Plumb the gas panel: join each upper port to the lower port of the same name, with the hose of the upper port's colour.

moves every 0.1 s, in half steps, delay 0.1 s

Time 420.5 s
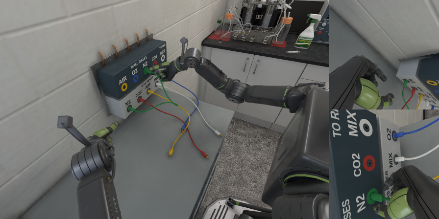C541 R478602440401514503513579559018t516524624i515571625m506543571r490540566l478539557e581622418 L449601346529527592579439493017t515476624i515431625m507457574r490460566l479461559e493575233

Rt499501500m500500502l500500501
R504498500m500500502
R512494500
R521490504l501500501
R537486505499500502500
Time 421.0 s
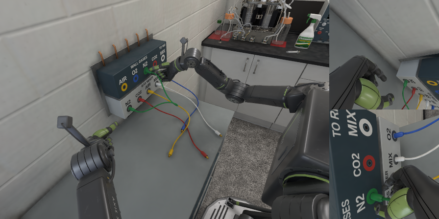C541 R478602440401514503513579559017t515525624i515569625m507543574r490540566l478540559e581622418 L448601346529527592579439493017t515476624i515431625m507457574r490460566l479461559e493575233

R552482505
R562480500
R566480493
R556486491
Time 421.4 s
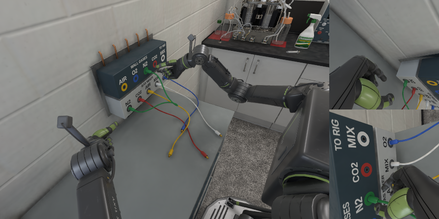C541 R488598441401513503512580559017t515525624i515569625m507543574r490540566l479540559e587624421 L448601346529527592579439493017t515476624i515431625m507457574r490460566l479461559e493575233

R538490493e523502512
R519494496e513498509
hold
hold
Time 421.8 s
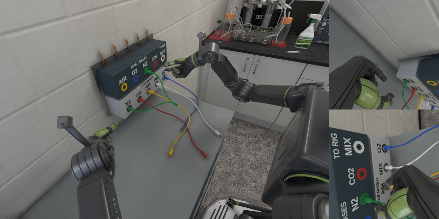C541 R496596439401513503512580559017t515525624i515569625m507543574r490540566l479540559e592625424 L448601346529527592579439493017t515476624i515431625m507457574r490460566l479461559e493575233

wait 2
R504498500
R504498500502498501500
R510500499503496499500
R516502498506490499500
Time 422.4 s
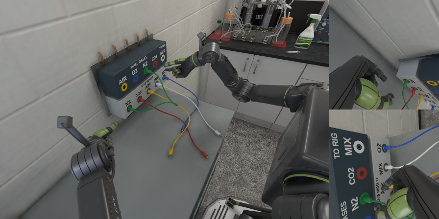C541 R496596439401513502512579559017t515525624i515569625m507543574r490540566l479540559e592625424 L448601346529527592579439493017t515476624i515431625m507457574r490460566l479461559e493575233

R523506494509482497500
R530510491512476496500
R535512489513470494500
R538512489516468494500
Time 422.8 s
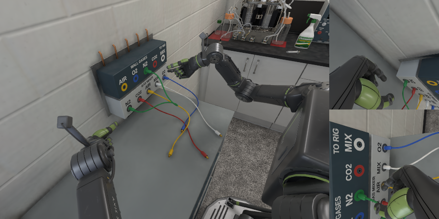C541 R501599437402517488505574567017t515525624i515569625m507543574r490540566l479540559e600627426 L448601346529527592579439493017t515476624i515431625m507457574r490460566l479461559e493575233

R538512489516466494500
R538514486516466494500
R536516485518466495500
R536520481519466493500
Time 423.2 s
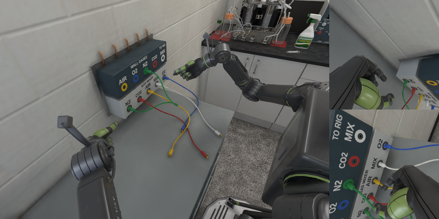C541 R509602433409524467490566574017t515525624i515569625m507543574r490540566l479540559e611628429 L449601346529527592579439493017t515476624i515431625m507457574r490460566l479461559e493575233

R537526476518468495500
R536534471519468496500
R533542464521468497500
R532548461523470498500
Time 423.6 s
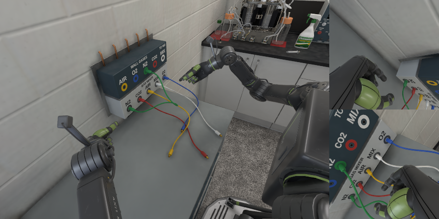C541 R516608428418532452476557578017t515525624i515569625m507543574r490540566l479540559e619629429 L449601346529527592579439493017t515476624i515431625m507457574r490460566l479461559e493575233

R532550458522470500500
R531550456520468499500
R528550456520468499500e545506493
R522550455522470500500
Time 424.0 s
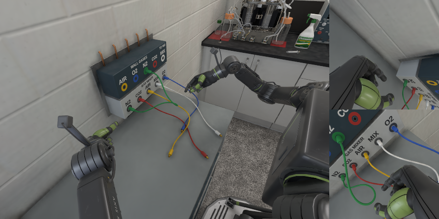C541 R524621417434543439456543578017t515525624i515569625m507543574r490540566l479540559e632633427 L449601346529527592579439493017t515476624i515431625m507457574r490460566l479461559e493575233

R513550451523470501500
R503552447524470504500
R493552445524470504500
R485550443523470505500
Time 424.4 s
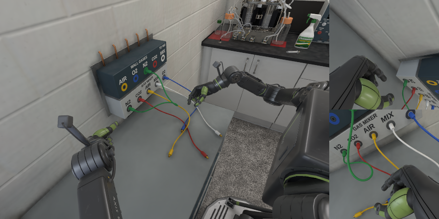C541 R526631408446552434440531574017t515525624i515569625m507543574r490540566l479540559e635635425 L449601346529527592579439493017t515476624i515431625m507457574r490460566l479461559e493575234

R480550442523470505500
R477552440523470505500
R468548439523472508500
R457548437522472510500
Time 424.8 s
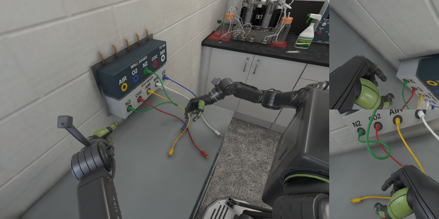C541 R523643395459562433424517562017t515525624i515569625m507543574r490540566l479540559e631640422 L448601346529527592579439493017t515476624i515431625m507457574r490460566l479461559e493575234

R447546438518472509500
R441542440516474508500
R440534449512480508500
R449524460507486504500
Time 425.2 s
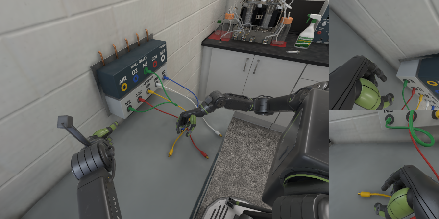C541 R512654382469569435411504546017t515525624i515569625m507543574r490540566l479540559e619646417 L448601346529527592579439493017t515476624i515431625m507457574r490460566l479461559e493575234

R464514474503490502500
R480506487
R493500496
hold
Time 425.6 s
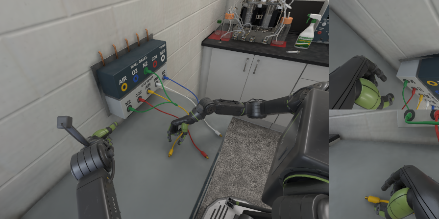C541 R503658375473571435408500538017t515525624i515569625m507543574r490540566l479540559e610647413 L448601346529527592579439493017t515476624i515431625m507457574r490460566l479461559e493575233

hold
R497506493
R492516483
R486528474502498501500
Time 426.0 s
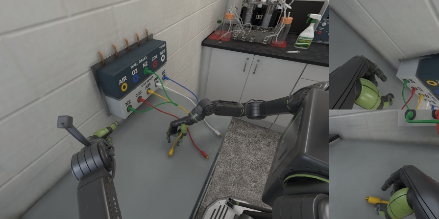C541 R502660374473571435408500539017t515525624i515569625m507543574r490540566l479540559e610648413 L449601346529527592579439493017t515476624i515431625m507457574r490460566l479461559e493575233

R484534473
R491532480
R498526492
R502518497
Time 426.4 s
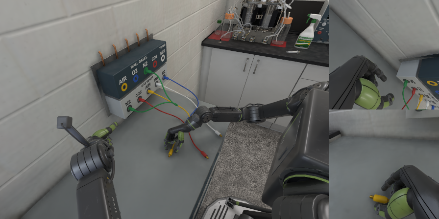C541 R499667369473571435407500538017t515525624i515569625m507543574r490540566l479540559e608651408 L448601346529527592579439493017t515476624i515431625m507457574r490460566l479461559e493575233

R501512498
R502506501
hold
Rt498502500i500499500
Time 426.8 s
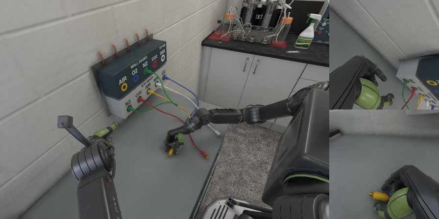C541 R499669369473571435407499538017t517525624i516569625m507543574r490540566l479540559e608651407 L449601346529527592579439493017t515476624i515431625m507457574r490460566l479461559e493575234

Rt499510498i501491498m500500498r500500498l500500499
Rt500518495i502483495m500500497r500500497l500500497
R503504499t500522493i502480493m500500497
Ri502485495m500500497r500500497l501500498
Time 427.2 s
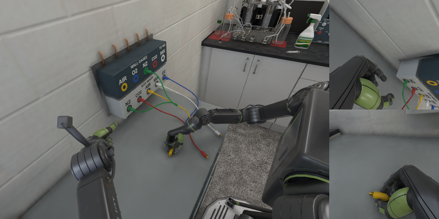C541 R499669369473571435407500538002t518534622i516560623m507543571r490540563l479540557e608651407 L448601346529527592579439493017t515476624i515431625m507457574r490460566l479461559e493575234

R502502501t500513496i502488497m500500497r500500497l501501498
R503504502t500515495i503486496m500500497l501501498
Rt500517495i502485495m500500497r500500497l500500498
R503504499i502484494m500500497l500500498
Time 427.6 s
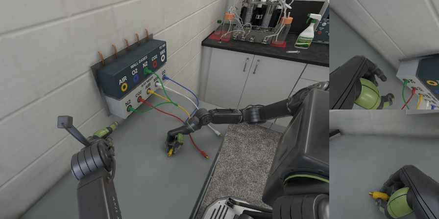C541 R499669369473571435407499538002t518535623i517560624m507543567r490540560l479540554e608651407 L449601346529527592579439493017t515476624i515431625m507457574r490460566l479461559e493575234

Rt499518494m500500497r500501497l500500498
hold
Ri502483493m500501498l500501498
hold
Rr499501499
R503504499
R503500499
R503496499m500501499r500501499
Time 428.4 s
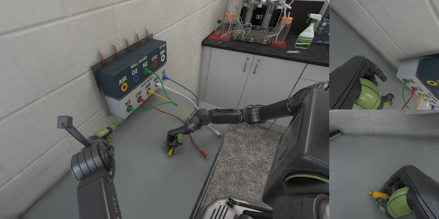C541 R499669369473571435407499538002t518535623i516560624m507544564r490542557l478541551e608651407 L448601346529527592579439493017t515476624i515431625m507457574r490460566l479461559e493575234

R503492499
R503490499
Rt500512497i502489497r500501499
Rt499506499i500494499
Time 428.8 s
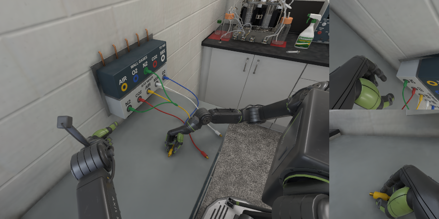C541 R499668369473571435408500538003t517535623i516560624m507545563r490542556l478541551e607651407 L448601346529527592579439493017t515476624i515431625m507457574r490460566l479461559e493575234

Rt499507498
Rt500508498i501492498
Ri501491498
hold
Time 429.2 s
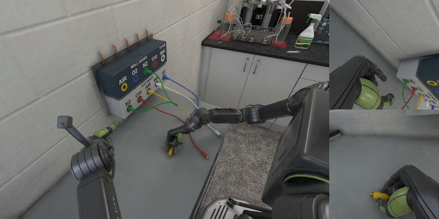C541 R499668369473571435407500538003t516535624i516561625m507545563r490543556l478542551e607651407 L448601346529527592579439493017t515476624i515431625m507457574r490460566l479461559e493575233

hold
R502496501t500509497i502490497
hold
hold
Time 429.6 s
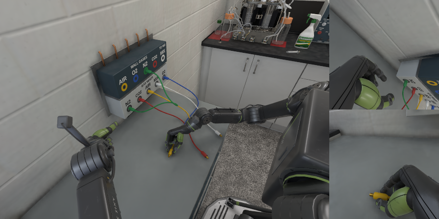C541 R499668369473571435407500538003t516534624i516560625m507545563r490543556l478542551e607651408 L448601346529527592579439493017t515476624i515431625m507457574r490460566l479461559e493575233

hold
hold
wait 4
Ri501491498
Rt500508498
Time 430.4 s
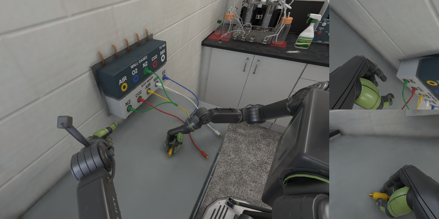C541 R499668369473571435408500538003t516535624i516560625m507545563r490543556l478542551e607651408 L448601346529527592579439493017t515476624i515431625m507457574r490460566l479461559e493575233

Ri501491497
Rt500509498
hold
hold
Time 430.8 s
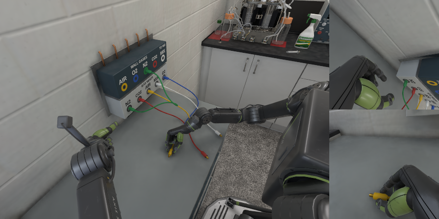C541 R499668369473571435408500538004t516534624i516560625m507545563r490543556l478541551e607651408 L448601346529527592579439493017t515476624i515431625m507457574r490460566l479461559e493575233

hold
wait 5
R503492499
R503484499
R502474501
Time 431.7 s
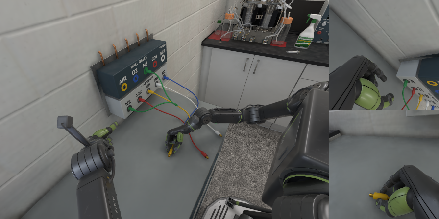C541 R499667369473571435407500538003t516534624i516560625m507545563r490543556l478541551e607651408 L448601346529527592579439493017t515476624i515431625m507457574r490460566l479461559e493575233

R502468501
R503472499
R504480500
R504488500
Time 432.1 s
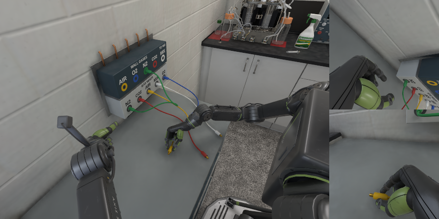C541 R499662369473571435408500538003t516534624i516560625m507545563r490543556l478541551e606650409 L448601346529527592579439493017t515476624i515431625m507457574r490460566l479461559e493575233

hold
R502496501499500502500
hold
hold
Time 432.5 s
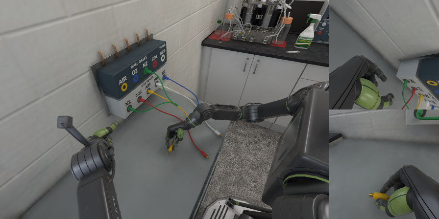C541 R499661369473571435408499538003t516534624i516560625m507545563r490543556l478541551e606649409 L448601346529527592579439493017t515476624i515431625m507457574r490460566l479461559e493575233

R503506499
R503514499
R503524499
R503530499
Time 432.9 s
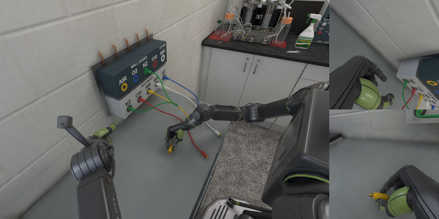C541 R499663369473571435408499538003t516534624i516560625m507545563r490543556l478541551e607650408 L448601346529527592579439493017t515476624i515431625m507457574r490460566l479461559e493575233

R503526499
R503518499501500498500
hold
R503502499500500500500
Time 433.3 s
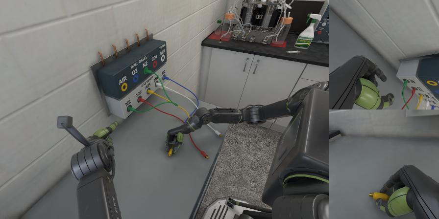C541 R499668369473571435407500538003t516534624i516560625m507545563r490543556l478541551e607651407 L448601346529527592579439493017t515476624i515431625m507457574r490460566l479461559e493575233

hold
hold
hold
Rt500505498i501495498m500500502r500499502l500500501
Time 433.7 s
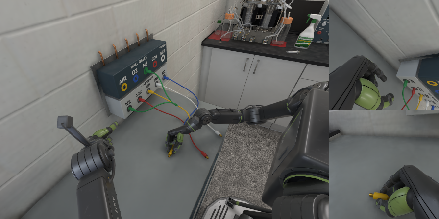C541 R499668369473571435408500538003t516534624i516560625m507545563r490543556l478541551e608651407 L448601346529527592579439493017t515476624i515431625m507457574r490460566l479461559e493575233

Rt500497500i500503500m500499504r500498507l500499503
Rt499491500i499508500m499499507r500498506l500499505
Rt499490500i499508500l500499504
Rt499491500m500500503r500500502
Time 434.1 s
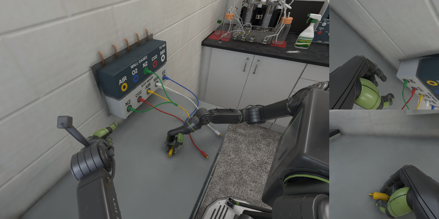C541 R499668369473571435408500538010t515530624i515565625m506544568r490541562l478540555e608651407 L448601346529527592579439493017t515476624i515431625m507457574r490460566l479461559e493575234

Rt500494500m500500502r500500502l500500502
Rt500496500m500500502r500500502
Rm500500502r500500502l500500502
Rm500500502r500500502
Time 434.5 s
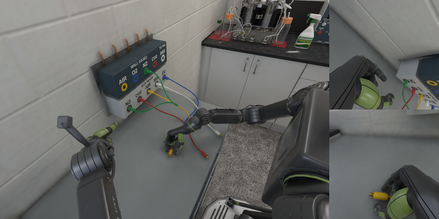C541 R499668369473571435408500538019t515522624i515569625m506544571r490541564l478540557e608651407 L448601346529527592579439493017t515476624i515431625m507457574r490460566l479461559e493575234

R503496502t499500500m500500502l501499501
R505488508m500500502l501499501
R507478514t500502500m500500502l501499502
R512466522t500503500
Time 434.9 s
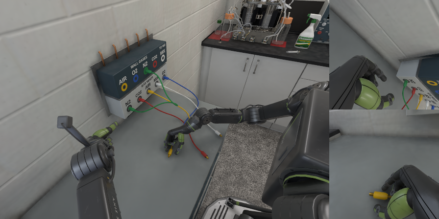C541 R499667370473571435408500538020t515522624i515569625m506544573r490541566l479539559e608651408 L448601346529527592579439493017t515476624i515431625m507457574r490460566l479461559e493575234

R516458527
R513462525l500500499
R510474518l500500499
R506484509
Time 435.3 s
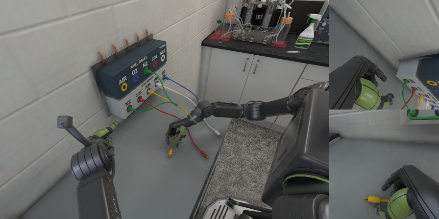C541 R501660374473571435408500538017t515525624i515569625m506544574r490541566l479539560e609648412 L448601346529527592579439493017t515476624i515431625m507457574r490460566l479461559e493575234

hold
hold
hold
R497508491500496500500
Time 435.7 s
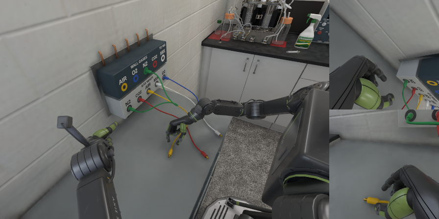C541 R502659375473571435408500538017t515525624i515569625m506544574r490541566l479539559e609647413 L448601346529527592579439493017t515476624i515431625m507457574r490460566l479461559e493575233

R491516480500494500500
R487526472500494500500
R486532470500494500500e483506486
R491532477499494502500
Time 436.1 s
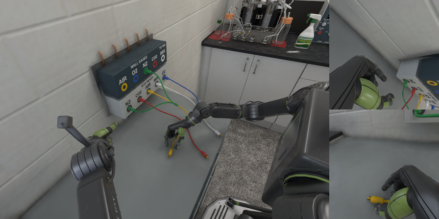C541 R499663371476571434406500534017t515525624i515569625m506544574r490541566l479539559e607648411 L448601346529527592579439493017t515476624i515431625m507457574r490460566l479461559e493575233

R497526491
R502518497
R502512497
hold
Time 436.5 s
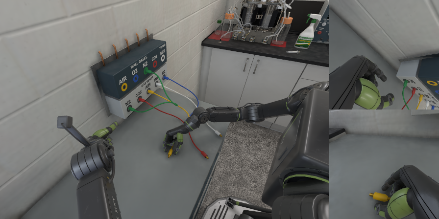C541 R498668369477570433405499532017t515525624i515569625m506544574r490541566l479539559e606650409 L448601346529527592579439493017t515476624i515431625m507457574r490460566l479461559e493575233

hold
Rt499505499i501495499m500500499
Rt500513497i502488497m500500497r500500497l500501498
Rt500519495i502481495l501500497
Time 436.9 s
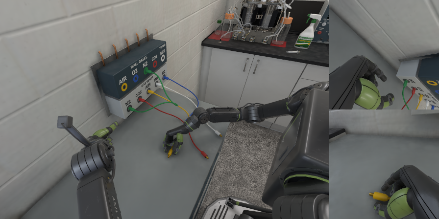C541 R498669368477570433405500532010t517529623i516564624m506544573r490541565l479539559e606650409 L448601346529527592579439493017t515476624i515431625m507457574r490460566l479461559e493575234

R503502502t498495501i499505501m500500501r500500501l500500501
R503500502t497489502i498510502r500500502l500500502
Rt497488502i499511502l500500502
Rt497490502i499508502r500500501
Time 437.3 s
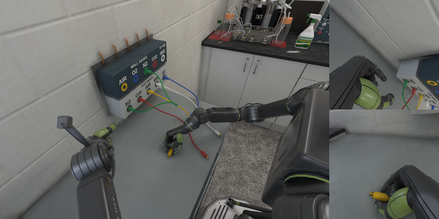C541 R498669368477570433405499532012t517528624i515566625m506544574r490541565l479539559e606650409 L448601346529527592579439493017t515476624i515431625m507457574r490460566l479461559e493575234

Rt497492501i499506501
Rt496494501i499504501
hold
Rt498505500i500495500
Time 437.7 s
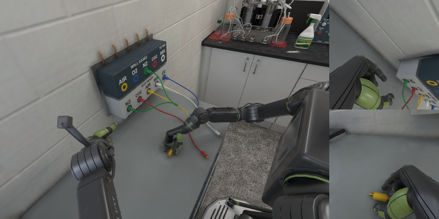C541 R498668368476570433405499532020t516522625i515572626m506544574r490540566l479539560e606650409 L448601346529527592579439493017t515476624i515431625m507457574r490460566l479461559e493575234

R504506500t498507500i500493500
R504508500i500492499
R503510499t498507499i500492499
Rt498507499i500492499
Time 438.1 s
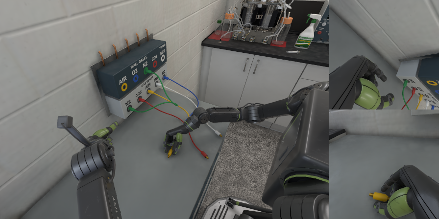C541 R498669369476570433405499532012t517528625i515565626m506544574r490540566l479539560e606650409 L449601346529527592579439493017t515476624i515431625m507457574r490460566l479461559e493575234

R504510500
Rt498505500i500494500
Rt498505500i500494500
Rt498501499i500496499
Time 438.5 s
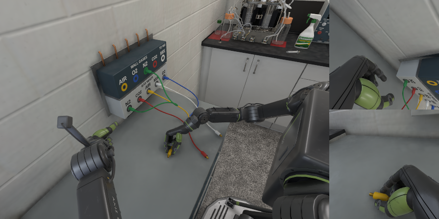C541 R497669369476570433405498532005t517533625i516561626m506544574r490540566l479539560e606650409 L448601346529527592579439493017t515476624i515431625m507457574r490460566l479461559e493575234

Rt499512496i502487496m500500499r500500499l500500499
R506510499t500521493i504478492m500500497r500500497l500500497
Rt500526490i504474489l501500497
Rm500500497r500500497
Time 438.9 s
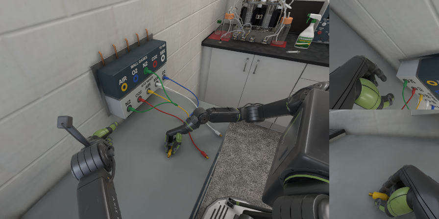C541 R498669369476570433405499532002t518534625i519559626m506544572r490540564l479539558e606650409 L448601346529527592579439493017t515476624i515431625m507457574r490460566l479461559e493575234

Rm500500497r500500497l501501498
Rm500500497l500500498
Rt500528488i503471486m500500497r500500497l500500498
R504502500t501529488i504470486m500500497l500500498
R504498500i504470485m500500497r500501497l500501498
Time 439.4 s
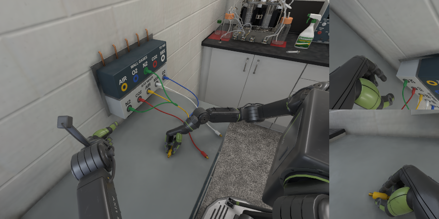C541 R498669369476570433405499532002t518535624i518559626m506544568r490540560l479539555e606650409 L449601346529527592579439493017t515476624i515431625m507457574r490460566l479461559e493575234

R504494500t501529487m500500497l500501498
R504490500r499501498l500501498
R504478500t501525490i505475489m500501498r499501498
R503468499t500516495i503483494m500501498l500501499
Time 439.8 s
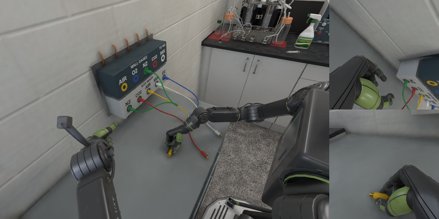C541 R498668368477571433405500532002t517535624i516559626m507544564r490541557l478541552e606649409 L448601346529527592579439493017t515476624i515431625m507457574r490460566l479461559e493575233

R502466501t500514496i503484495r500501499l500501499
R502470501t500515495r500502499
hold
R503492499
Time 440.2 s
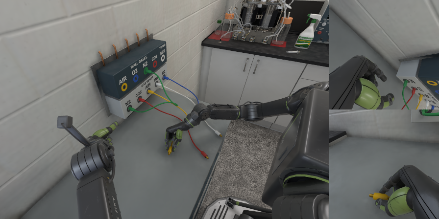C541 R498662369477571433405500532003t516534625i516559626m507545562r490543556l478542551e605648410 L448601346529527592579439493017t515476624i515431625m507457574r490460566l479461559e493575233

hold
hold
hold
R504490498498504499500t501517495i502483494
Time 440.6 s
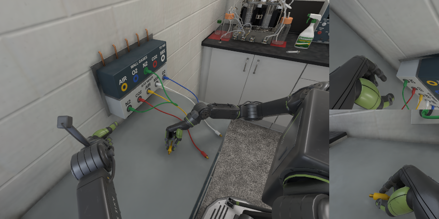C541 R498661368477571433405500532003t515534625i516559627m507545562r490543556l478542551e604648410 L448601346529527592579439493017t515476624i515431625m507457574r490460566l479461559e493575233

R506478494497510498500i502482493
R509462487495516497500
R512448482492522495500t501518494
R512436477487528494500t502518494
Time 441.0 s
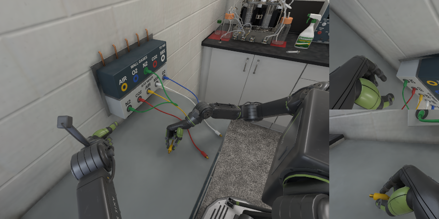C541 R499656366472569433409503541003t515534625i516558626m507545562r490543556l478542551e603649408 L448601346529527592579439493017t515476624i515431625m507457574r490460566l479461559e493575233

R511430479485532493500
R508426484483532494500t502520493i503481493
R501428491480532494500
R497432498479530496500t502518494i503482494
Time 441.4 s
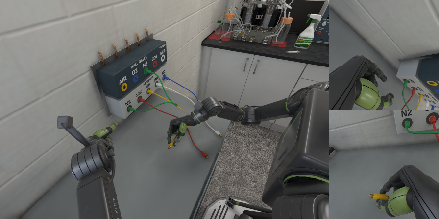C541 R500642363461564434419511558003t515534625i516558626m507545562r490543556l478542551e599650404 L448601346529527592579439493017t515476624i515431625m507457574r490460566l479461559e493575233

R493432503476530496500e457480496
R492434505474530495500e458462518
R490436508474528495500e458452528
R488438511476528496500e460450529
